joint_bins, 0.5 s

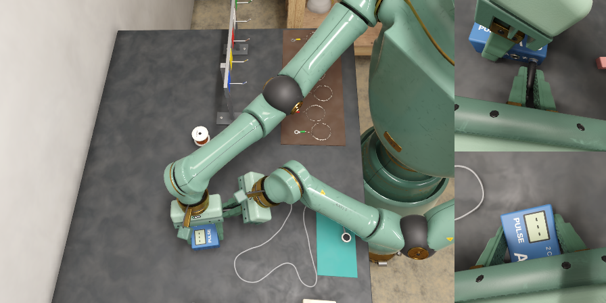R joints 68 -8 -11 44 57 -105 -18, 673 -46 23, 16 36 -92, 92 -40 0, 65. L joints 47 -2 -50 86 28 -83 55, 595 -74 21, 67 -29 -69, -40 -92 0, 11. Torso joints 269. Camera 641 189 931, -13 -40 -91, -86 50 -10

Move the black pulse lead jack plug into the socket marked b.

132 129 127 122 127 133 120 116 125 129 128 135 127 124 129 102 128
